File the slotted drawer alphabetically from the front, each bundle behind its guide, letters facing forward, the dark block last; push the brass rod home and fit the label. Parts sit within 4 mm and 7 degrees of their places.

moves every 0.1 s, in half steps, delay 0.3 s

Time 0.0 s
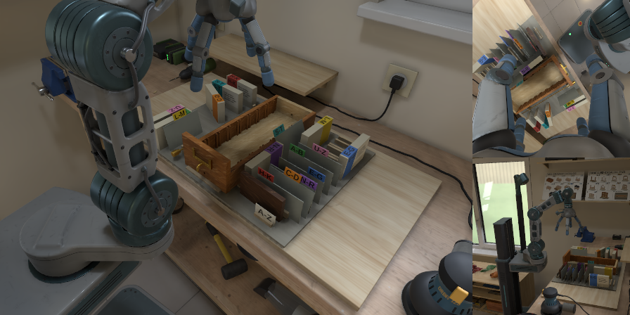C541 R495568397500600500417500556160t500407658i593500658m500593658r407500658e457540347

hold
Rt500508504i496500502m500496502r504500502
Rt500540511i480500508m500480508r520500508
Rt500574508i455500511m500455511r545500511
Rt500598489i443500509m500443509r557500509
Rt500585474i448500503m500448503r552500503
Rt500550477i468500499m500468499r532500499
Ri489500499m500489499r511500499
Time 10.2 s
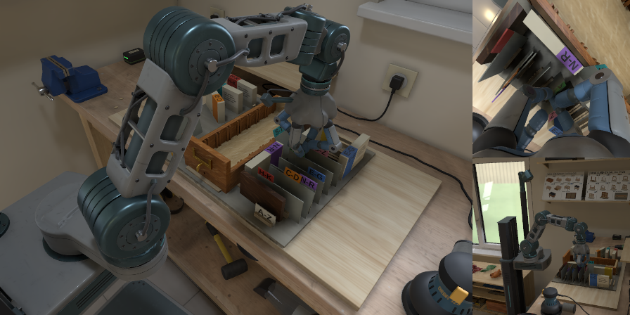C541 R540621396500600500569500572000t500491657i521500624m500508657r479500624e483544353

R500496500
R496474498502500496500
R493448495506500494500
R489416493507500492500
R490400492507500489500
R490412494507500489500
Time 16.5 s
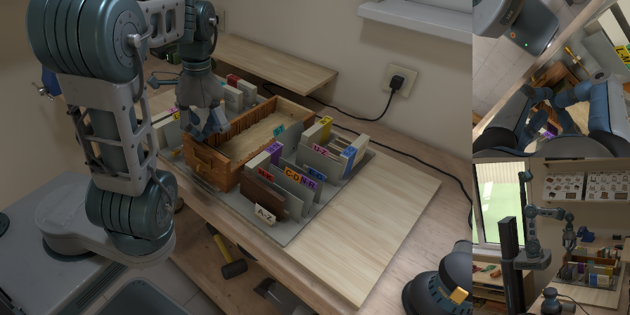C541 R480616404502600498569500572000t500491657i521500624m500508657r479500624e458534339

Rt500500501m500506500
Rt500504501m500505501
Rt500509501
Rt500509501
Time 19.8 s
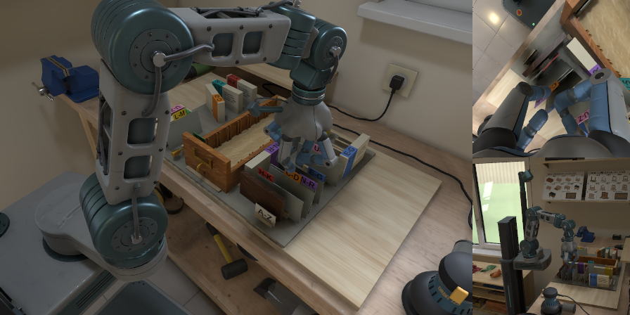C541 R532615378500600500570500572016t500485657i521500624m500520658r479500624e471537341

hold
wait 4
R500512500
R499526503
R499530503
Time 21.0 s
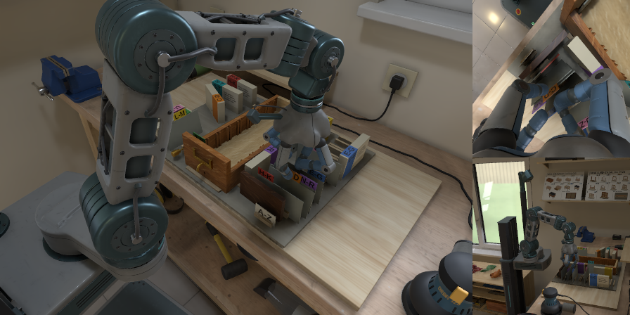C541 R532621378500600500570500572021t500480657i521500624m500520658r479500624e472537342

hold
Rt500511500m500494500
hold
Rt500510499m500493500
Rm500492499
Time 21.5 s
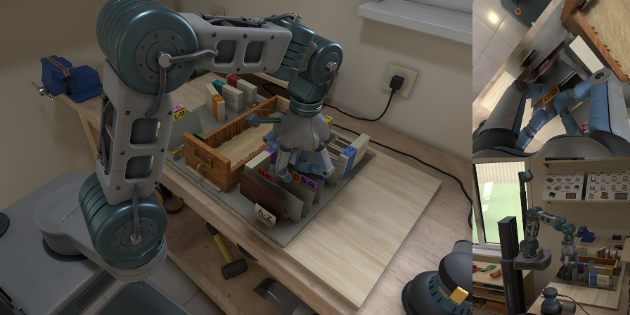C541 R532621378500600500570500572018t500482658i521500624m500519658r479500624e472537342

Rm500493498
Rt500502499
Rm500495498
Rt500503499m500493498
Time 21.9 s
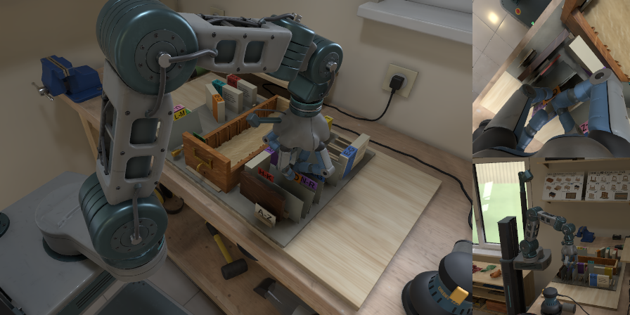C541 R532621378500600500570500572001t500491657i521500624m500511657r479500624e472537342

Rt500504498m500491497
Rm500490496
Rt500505497m500489495
Rt500506497m500489493
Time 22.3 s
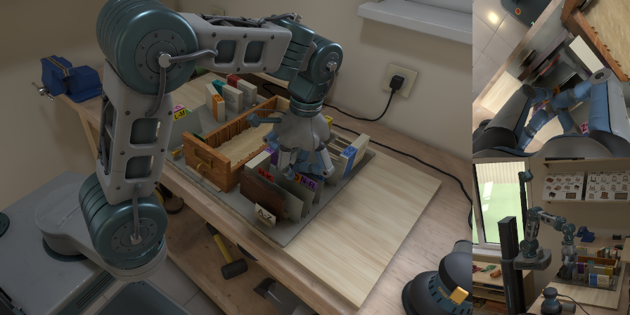C541 R532621378500600500570500572000t500491657i521500624m500509657r479500624e472537342

R500496500
R500476500502500499500e494502490
R497448499502500496500
R493414495505500493500
R490392494507500492500
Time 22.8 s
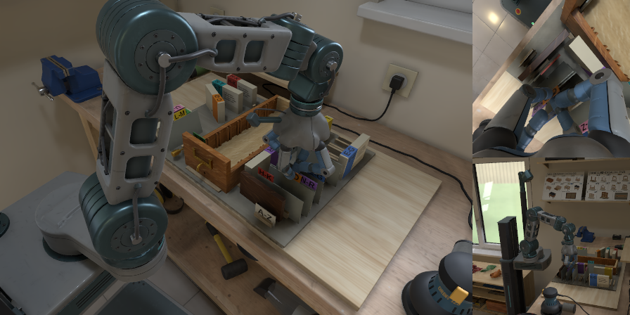C541 R532619378500600500570500572000t500491657i521500624m500508657r479500624e472537341

R487396494507500489500
R483414498507500489500
R471448514
R457482530503500501500
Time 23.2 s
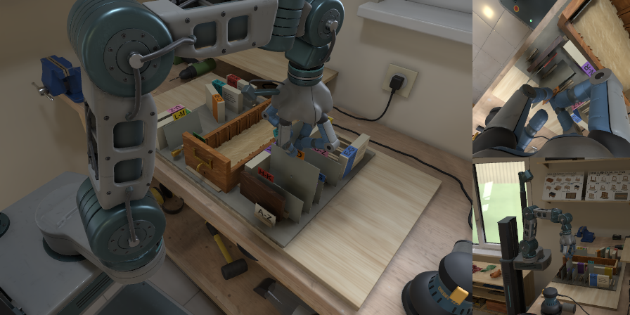C541 R530599377507600505569492571000t500491657i521500624m500507656r479500624e464535336

R437506551501500506500
R420516565501498509500
R412518575500498512500
R410520576501500513500
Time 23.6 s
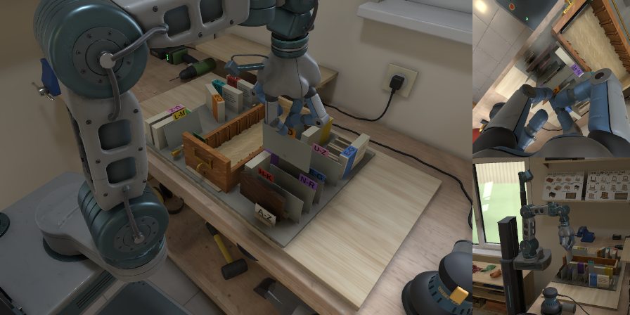C541 R521593383509599507569489571000t500491657i521500624m500507656r479500624e458534334

R414522575499500514500
R421528571496498514500
R442534555495498512500
R462534534
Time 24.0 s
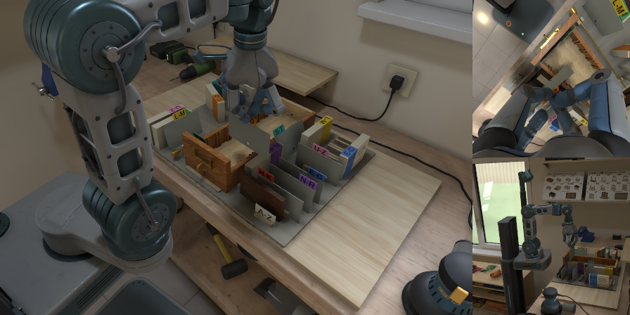C541 R502596399500600507570495572000t500491657i521500624m500507656r479500624e458534337

R480522514
hold
R500502500
hold
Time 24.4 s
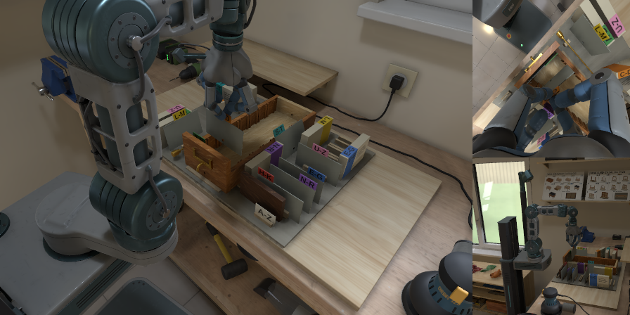C541 R493603407496600504569500572000t500491657i521500624m500507656r479500624e460534342

hold
R501506502
R501512502
R503514501
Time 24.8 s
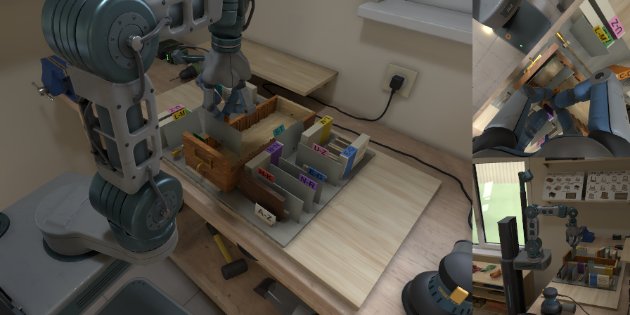C541 R493603407495600505569500572000t500491657i521500624m500507656r479500624e460534342

R504514495
R506516494
R504518495
R498522501499500498500
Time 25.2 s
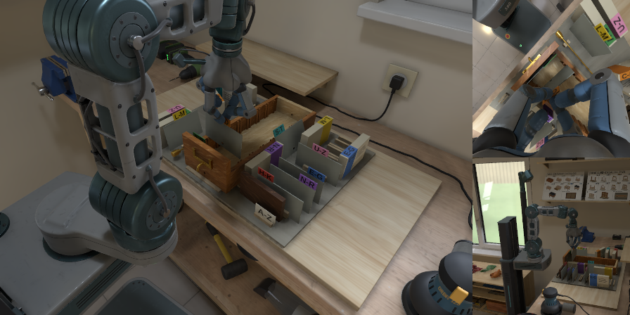C541 R493606407495600505569500572000t500491657i521500624m500507656r479500624e461534342

R494526506498500497500
R495528507498500497500
R496530505495500496500
R497530502
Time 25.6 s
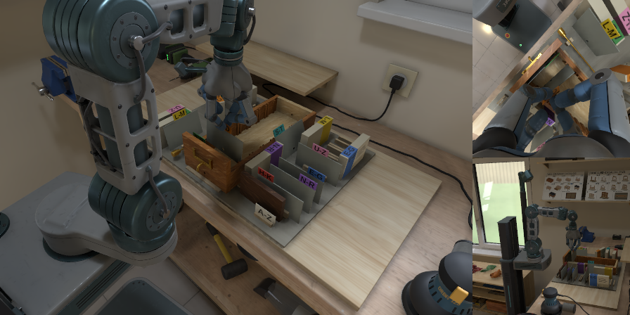C541 R493610407496600504569500572000t500491657i521500624m500507656r479500624e461534342

R495528503497500495500
R497520502
R499512503498500497500
hold
